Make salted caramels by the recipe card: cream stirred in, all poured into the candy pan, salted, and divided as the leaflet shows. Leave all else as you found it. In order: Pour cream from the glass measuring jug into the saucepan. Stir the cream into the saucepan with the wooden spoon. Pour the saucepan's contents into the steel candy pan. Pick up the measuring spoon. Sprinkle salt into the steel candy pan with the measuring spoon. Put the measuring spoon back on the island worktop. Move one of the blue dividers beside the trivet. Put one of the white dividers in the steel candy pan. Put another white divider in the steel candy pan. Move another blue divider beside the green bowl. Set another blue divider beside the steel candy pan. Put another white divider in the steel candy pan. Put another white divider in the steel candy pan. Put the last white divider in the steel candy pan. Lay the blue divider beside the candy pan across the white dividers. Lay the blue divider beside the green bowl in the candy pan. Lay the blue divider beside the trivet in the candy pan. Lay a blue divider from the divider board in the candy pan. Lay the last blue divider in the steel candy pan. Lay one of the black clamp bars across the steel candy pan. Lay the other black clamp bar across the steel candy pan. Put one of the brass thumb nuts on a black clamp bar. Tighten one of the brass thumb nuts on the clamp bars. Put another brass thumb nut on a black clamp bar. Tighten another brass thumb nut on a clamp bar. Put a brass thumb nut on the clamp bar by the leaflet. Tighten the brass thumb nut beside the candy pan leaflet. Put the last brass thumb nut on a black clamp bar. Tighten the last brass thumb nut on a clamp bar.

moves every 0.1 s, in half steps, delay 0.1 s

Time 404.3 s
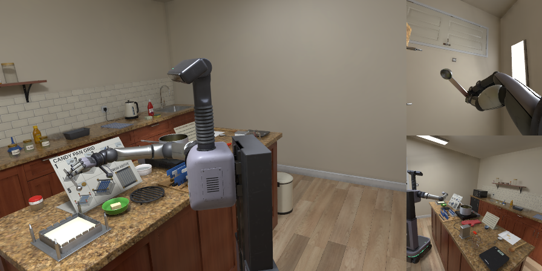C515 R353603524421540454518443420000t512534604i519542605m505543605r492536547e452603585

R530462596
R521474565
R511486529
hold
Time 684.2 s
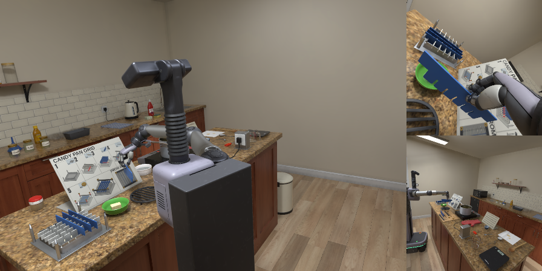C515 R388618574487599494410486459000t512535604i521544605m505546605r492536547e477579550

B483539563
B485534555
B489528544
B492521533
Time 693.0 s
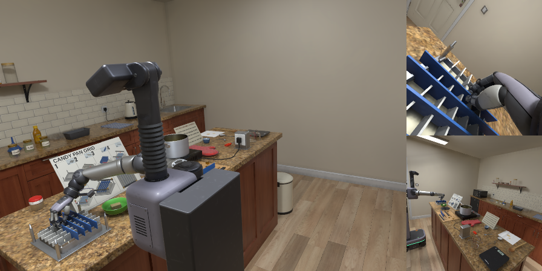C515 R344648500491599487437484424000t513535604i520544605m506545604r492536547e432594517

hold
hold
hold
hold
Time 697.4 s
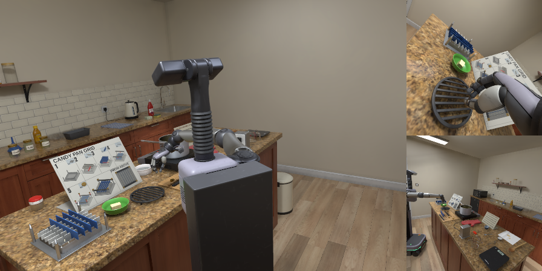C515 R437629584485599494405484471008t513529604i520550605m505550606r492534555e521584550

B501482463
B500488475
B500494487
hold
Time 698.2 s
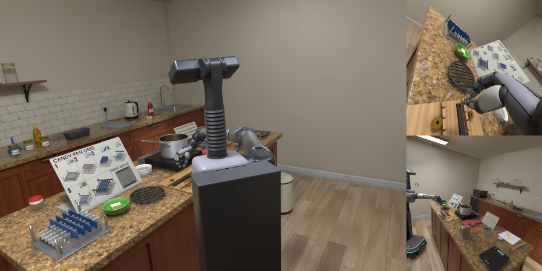C515 R462629594485599496403485483008t513529604i520550605m505550606r492534555e541584549

hold
hold
hold
R524504521500524500500t500497501i500503501m500503500
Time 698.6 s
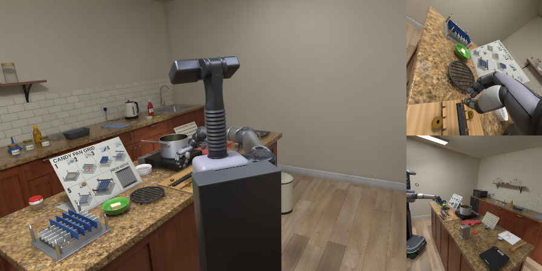C515 R462629594485599496403484483008t513529604i520550605m505550606r492534555e541584549

R549510545500546498500
R570514564502562498500i500502500
R571514566502566498500
R569514566502568498500
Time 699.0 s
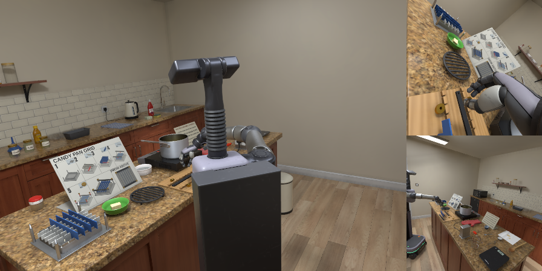C515 R469631601485599499401485505013t513527605i520552606m506553606r492534555e548582549

R567514565502568498500
R566514563502564498500
R560512559502558500500
R542508541502542500500
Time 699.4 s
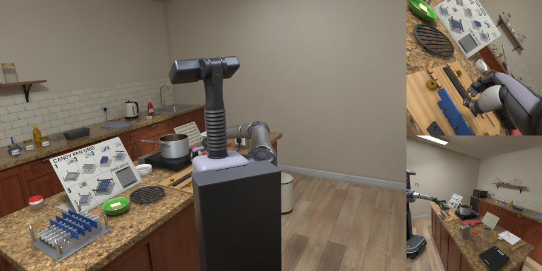C515 R482634614488599506412486545013t513527605i520552605m506553606r492534555e555577547

R524502523502524498500
R507500507
hold
hold
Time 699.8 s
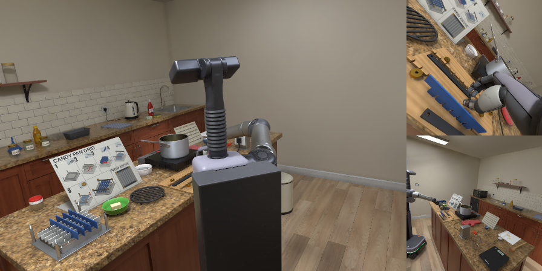C515 R488635620489599509422486561013t513527605i520552605m506553606r492534555e555574546

R498498498500500500500
hold
hold
hold
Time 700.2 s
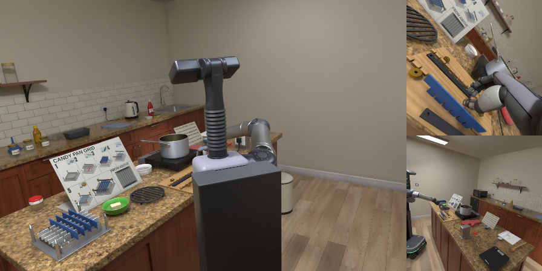C515 R488635620489599509422486562013t513527605i520552605m506553606r492534555e555574546

hold
hold
hold
hold
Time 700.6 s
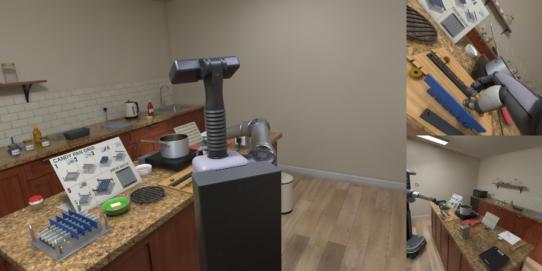C515 R488635620489599509422486561013t513527605i520552605m506553606r492534555e555574546

hold
hold
hold
R498518498
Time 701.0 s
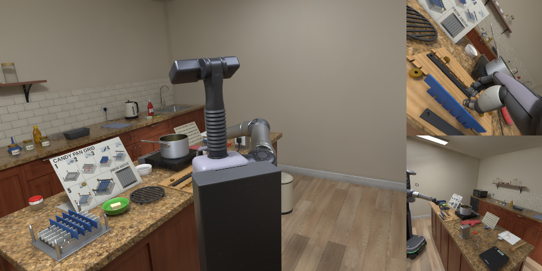C515 R488635620489599509422486561013t513527605i520552605m506553606r492534555e555574546

R498536500
R498544500
R498538500
R498530500
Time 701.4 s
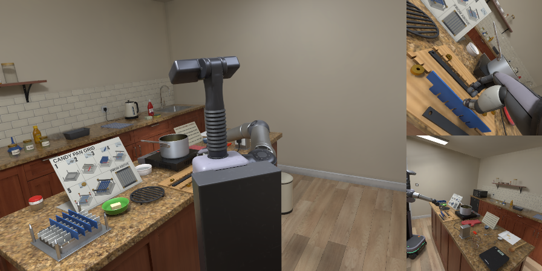C515 R488640620489599509422486561013t513527605i520552605m506553606r492534555e554577547

R498524498
R498522498
R496522496
hold
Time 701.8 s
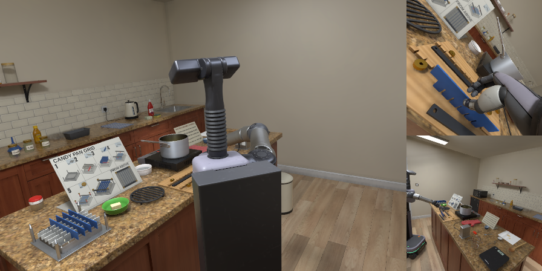C515 R488645620489599509422486561013t513527605i520552605m506553606r492534555e554580548

hold
R498500498
hold
hold
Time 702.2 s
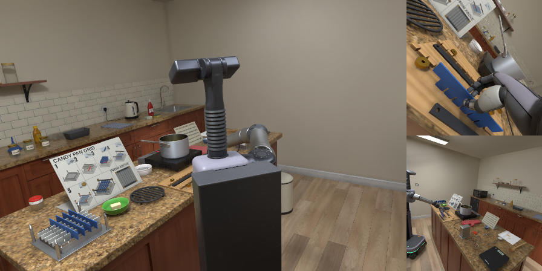C515 R487647620489599509422486561013t513527605i520552605m506553606r492534555e553581548

hold
Rt500506500i500496500m500495500
Rt500507500m500494500
Rt500507499i500495500m500494499
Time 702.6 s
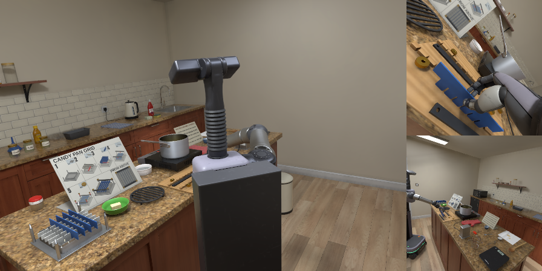C515 R487648620489599509422486561011t513528605i520551605m506552606r492534555e553581548

Rt500506499i500495500m500494499
Ri500495500m500494500
Rt500501500i500495500m499500500
Rt501513495i499495498m499495497r500500499
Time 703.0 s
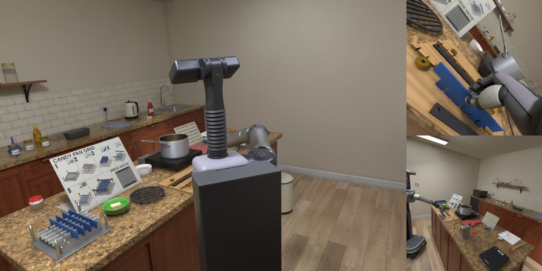C515 R487648620489599509422486561000t513533605i520546606m506546606r492534555e553581548

Rt503525488i497490495m499490493r500500498
R498496498t505533481i496486492m499485491r500500497
R498480498t505531482
R498462496i496484492m498484491r500500498e508486497
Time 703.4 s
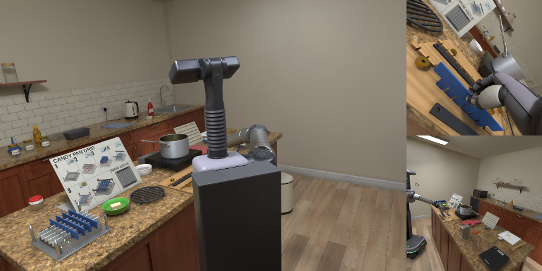C515 R487648620489599509422486561000t513535604i520545605m506545605r492534553e553581548

R498438496r500500498
R498418496500498500500r500500498
R499404492500496500500
R496404481500488500500i494486493m498484490r500500498
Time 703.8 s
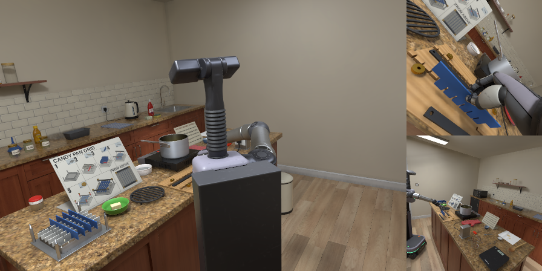C515 R487638620489599509422486561000t513535604i522544605m506546605r492534551e555577547

R492420459500472500500
R487440436500456500500
R486460422500444500500t505531482r500501499
R483470416500440500500
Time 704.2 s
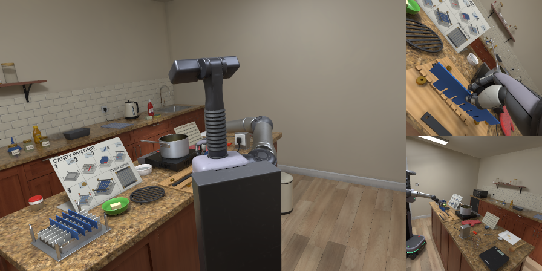C515 R486624614488599507414486549000t513535604i523543605m506546605r492534549e559572545

R483476414500438500500
R483478418500440500500i493486493m498483490r500501499
R488486442500458500500
R493492469
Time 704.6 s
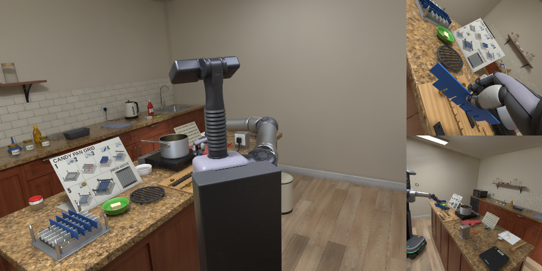C515 R484619600486599503402486514000t513535604i522544605m506546605r492535548e563573544

hold
hold
hold
hold
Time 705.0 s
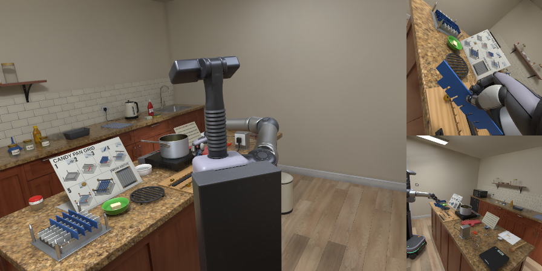C515 R483618596486599501401486506000t512536604i518545605m505545605r492536547e564573544

hold
R496498498
R496500498
hold
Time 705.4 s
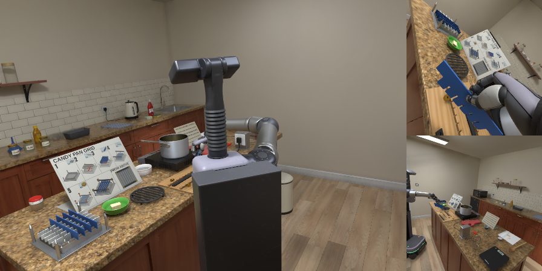C515 R483618596486599501401486506000t512536604i518545605m505545605r492536547e564573544

hold
hold
hold
hold
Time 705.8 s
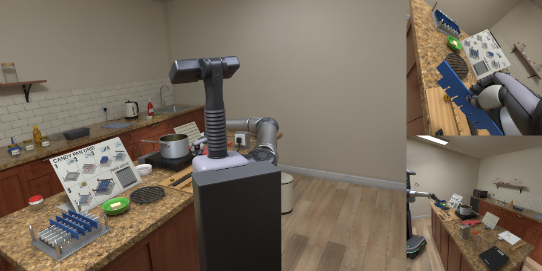C515 R483619596486599501401486506000t512536604i518545605m505545605r492536547e564573544

hold
hold
hold
hold
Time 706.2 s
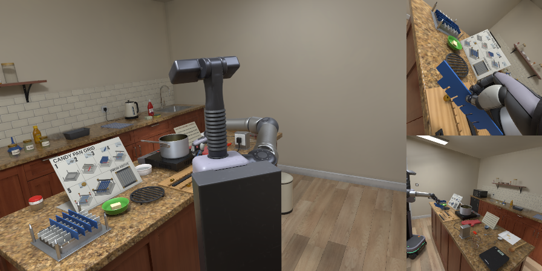C515 R483619596486599501401486506000t512536604i518545605m505545605r492536547e564573544

hold
hold
B500502503
B499507511
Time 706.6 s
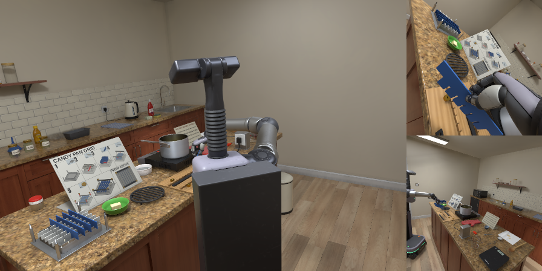C515 R483619596486599501401486506000t512536604i518545605m505545605r492536547e564573544

B498514523
R492496495500500498500t504530483i498484492r499501500 B497521535
B495528547
B494534556
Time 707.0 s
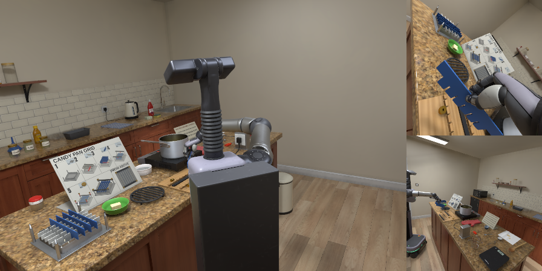C515 R469619592486599500401486499000t512535604i518545605m505545605r492536547e552573545

B493539564
B492543570
R498498496 B491545575
B491546577
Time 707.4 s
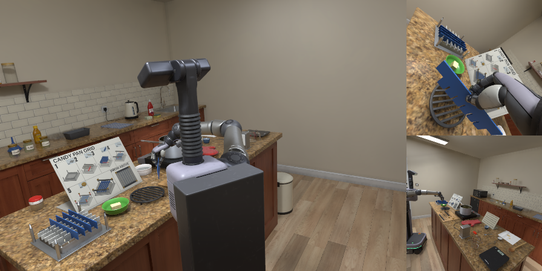C515 R428619575487599497403486481000t512535604i518545605m505545605r491536547e519573544

B491546577
B491545574
B491542570
B492538564
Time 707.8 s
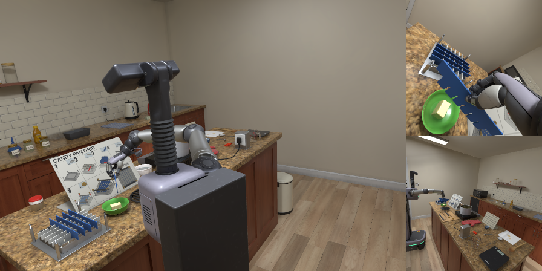C515 R384619543488599494410486459000t512535604i518545605m505545605r491536547e480573534

B494533556
B496528547
B497522536
B498515524
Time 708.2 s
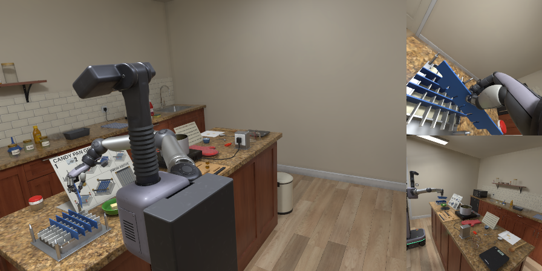C515 R357619513489599493418487444000t512535604i518545605m505545605r491536547e453573522

B499507512
hold
hold
hold
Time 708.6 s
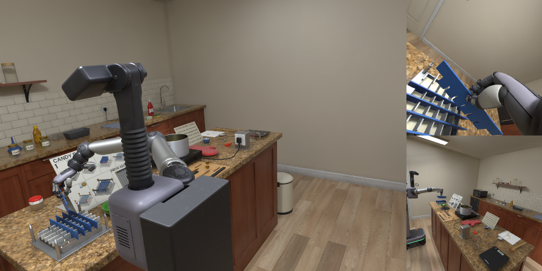C515 R351619504489599492421487440000t512535604i518545605m505545605r491536547e446573517

hold
hold
hold
hold
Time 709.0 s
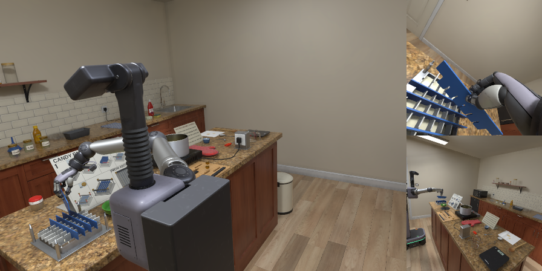C515 R351619505489599492421486440000t512535604i518545605m505545605r491536547e446573517

hold
R488500463502476500500
R477504431504454502500
R471522414504444502500
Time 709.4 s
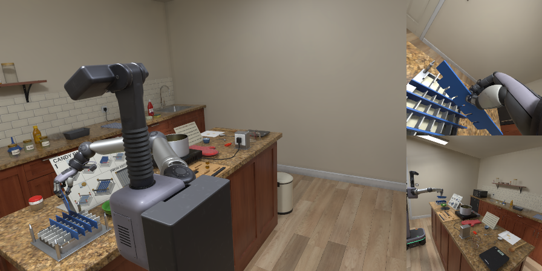C515 R351619504489599492423486438000t512535604i518545605m505545605r491536547e445573517

R472542425504450502500
R483560450502466502500
R495564475
R501548492t503530483
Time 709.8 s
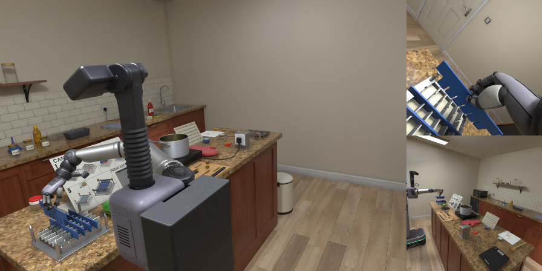C515 R346625491491599491446487417000t512535604i518545605m505545605r491536547e434579512

R502528496
R500512496
hold
hold
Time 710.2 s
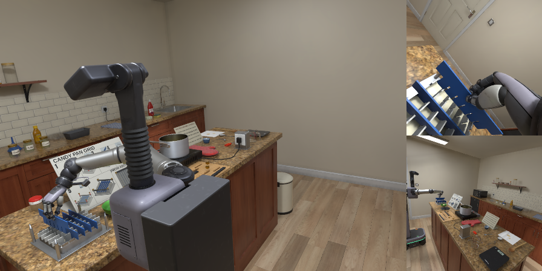C515 R346632490490599490448487416000t512535604i518545605m505545605r491536547e433582512

hold
hold
hold
hold
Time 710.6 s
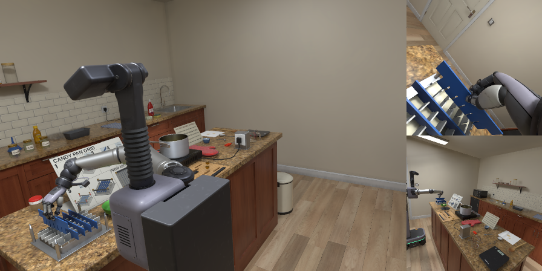C515 R346633490490599490448487416000t512535604i518545605m505545605r491536547e433582512

R502496498
hold
hold
hold
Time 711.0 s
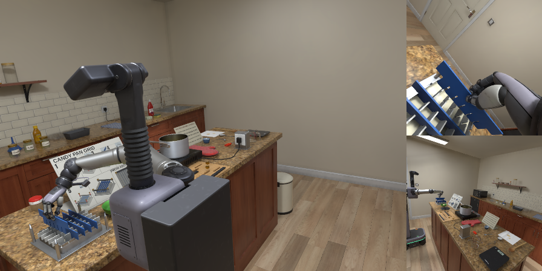C515 R346632490490599490448487416000t512535604i518545605m505545605r491536547e433582512

hold
hold
hold
hold
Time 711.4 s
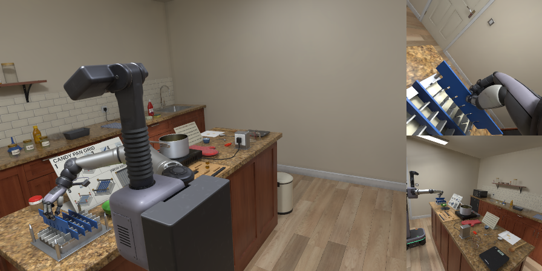C515 R346632490490599490448487416000t512535604i518545605m505545605r491536547e433582513

hold
hold
hold
hold
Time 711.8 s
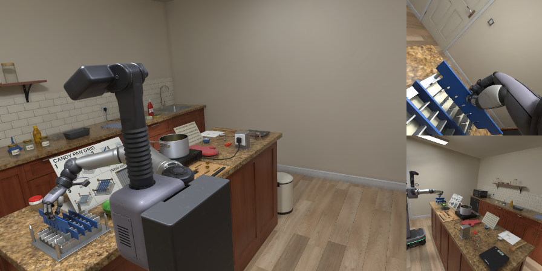C515 R346632490490599490448487416000t512535604i518545605m505545605r491536547e433582513

hold
hold
hold
hold
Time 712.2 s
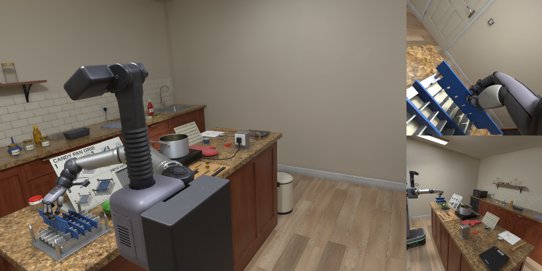C515 R346632490490599490448487416000t512535604i518545605m505545605r491536547e433582513

Rt503529484i498485493m499484489
R502500498
R502502500498502500500
R502506500
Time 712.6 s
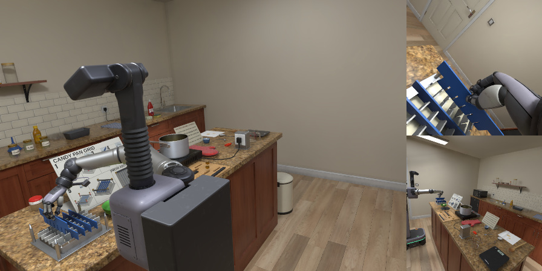C515 R346632490490599490448487416000t512535604i518545605m504544605r491536547e433582513

R502506500498502502500
R502508498i498484492m500485491
R502508498
R502510498
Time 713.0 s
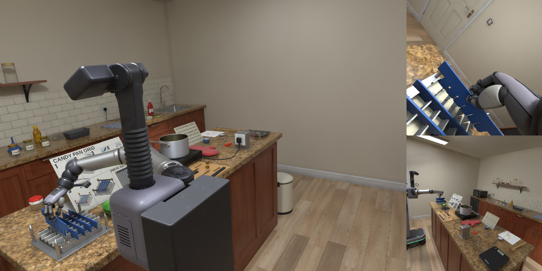C515 R346634490490599489447485417000t512535604i519545605m504544605r491536547e434583513

R500512498i496488494m499484489
R500512498t503530483i496490495
R500510496
R500510496
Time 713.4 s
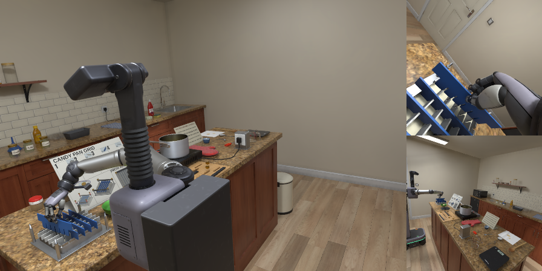C515 R346636491490599489447485417000t512535604i521544605m506545605r491536547e434584513

R500510496i496488494
R500510498
R500510498i495489495m498483489
R502512496i494492496
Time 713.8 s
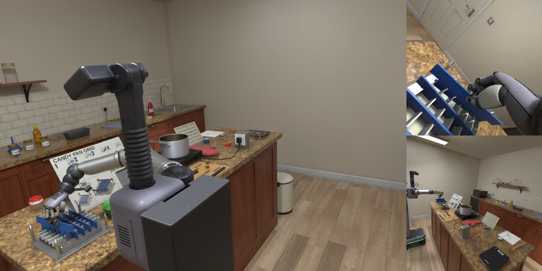C515 R346638491490599489447485417000t512535604i524543604m506545605r491536547e433585513

R502510496
Rt504530483i495488494
hold
Rt505529484i497485493
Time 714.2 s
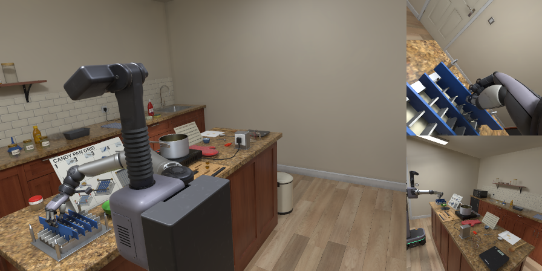C515 R346640491490599489447485417000t511536604i520545605m505545605r491536547e433586513

hold
Ri499483492m499484490
hold
hold
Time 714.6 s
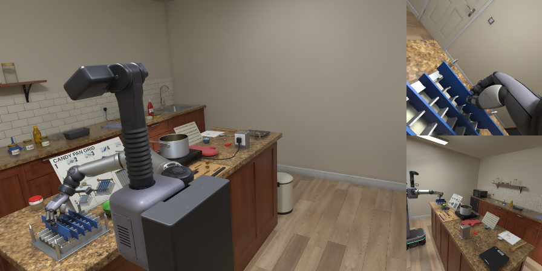C515 R346640491490599489447485417000t511535604i517545605m505545605r491536547e433586513

Rt503530483i497486493
hold
hold
Ri495489495
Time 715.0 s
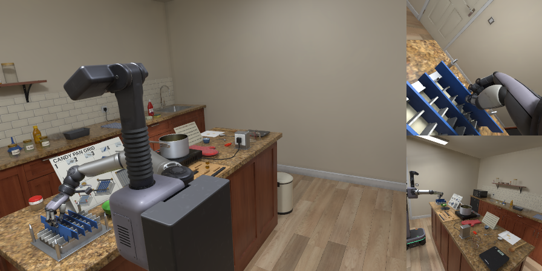C515 R346640491490599489447485417000t513535604i522544605m506545605r491536547e433586513

hold
hold
Ri495487494
hold
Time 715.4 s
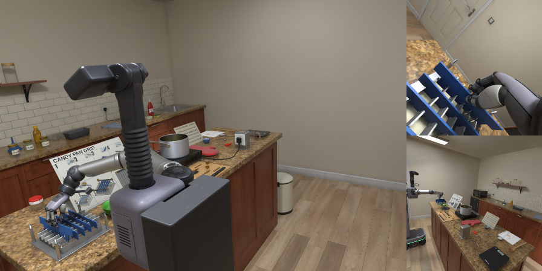C515 R346640491490599489447485417000t512535604i521544605m506545605r491536547e433586513

hold
hold
hold
hold
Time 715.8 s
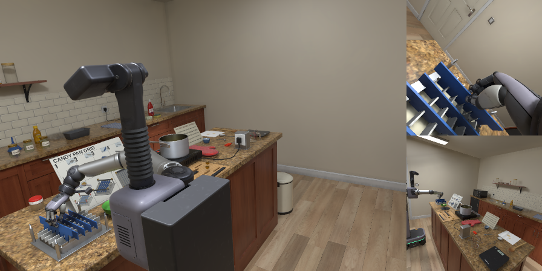C515 R346640491490599489447485417000t512535604i520544605m506545605r491536547e433586513

hold
R500498496500500498500
R498500496502502496500
R498500496504502496500
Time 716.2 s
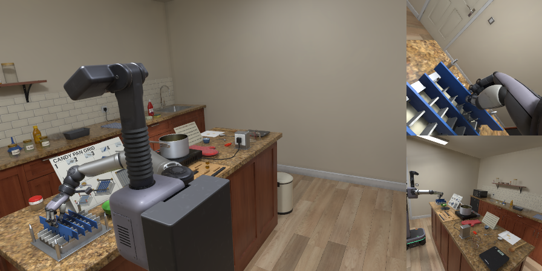C515 R346640491490599489447485417000t512535604i520544605m506545605r491536547e433586513

R498500496504502496500
R501500494504502496500t504530483i496486493
hold
R500500496504502498500
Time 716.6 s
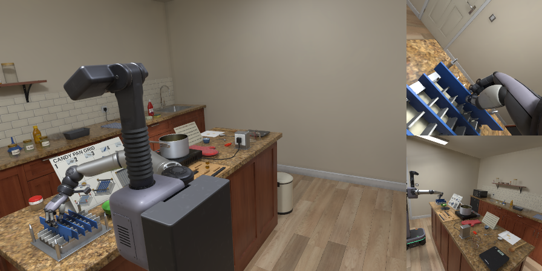C515 R346641490492599491445488417000t512535604i520544605m506545605r491536547e432585512

R500500496504502498500
R503500494506500503500
R503500494506500505500
R502504496
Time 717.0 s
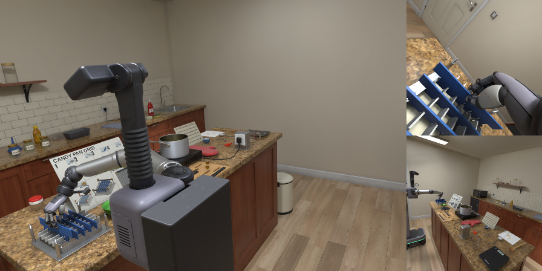C515 R346641490493600494444491417000t512535604i521544605m506545605r491536547e432584512

R502508496
R500510496
R500510498
R500512498498500498500
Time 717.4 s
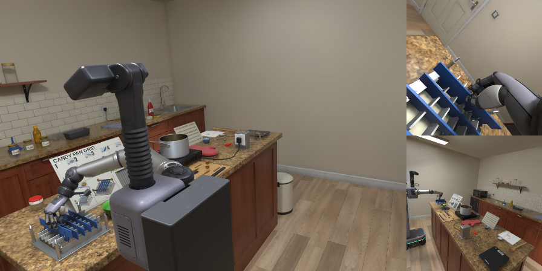C515 R346642490491599495444491417000t512535604i521544605m506545605r491536547e433584513

R500498498500500500500
R502498496500500498500
Rt505530483
hold
